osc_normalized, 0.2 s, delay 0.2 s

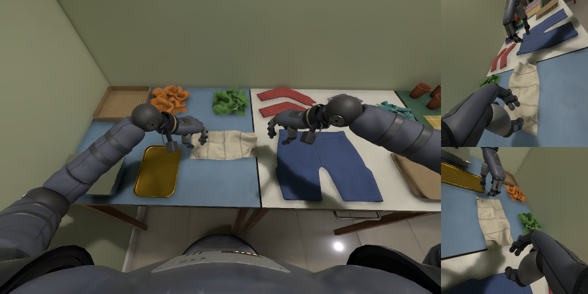R 479 -201 113, 0 0 -100, 71 70 0, 30, tips 15 24 124, 24 69 126, 6 70 125, -10 40 66, -21 39 60. L 483 87 74, 2 -4 -100, -54 84 -5, 23, tips 15 -28 125, 24 -66 125, 6 -66 125, -10 -40 66, -21 -39 59. Base. Head 0 57. Camera 120 0 615, 54 0 -84, 0 -100 0

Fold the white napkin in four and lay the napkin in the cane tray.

[0.000, 0.000, 0.000, 0.000, 0.000, 0.000, 0.37, 0.000, 0.000, 0.000, 0.000, 0.000, 0.000, 0.000, 0.000, 0.000, 0.000, 0.000, 0.000, 0.000, 0.000, 0.000, -0.017, -0.017, -0.061, 0.019, 0.015, -0.156, 0.68, 0.000, 0.000, 0.000, -0.003, 0.009, 0.000, 0.000, 0.011, 0.000, 0.000, 0.000, 0.000, 0.000, 0.000, 0.000, 0.000, 0.000, 0.000, 0.000, 0.000]
